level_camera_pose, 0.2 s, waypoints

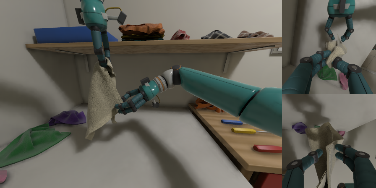R -75 138 316, -89 43 -16, 22 10 -97, 29, tips 0 -24 145, 12 22 147, -12 23 147. L -120 -6 321, 2 98 20, 18 19 -96, 0, tips 0 7 145, 12 -3 146, -12 -6 146. Base. Head 3 17. Camera 1084, 0 30 96, 100 0 0
R481535329411543484522510403029t500500500i500500500m500500500 L470498330502598520518519404000t500500500i500500500m500500500 B500500500 E500500

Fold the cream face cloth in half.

R481535329411543484522510403020t500505500i500495500m500495500 L470498330502598520518519403000t500467477i500526484m500527485 E501500
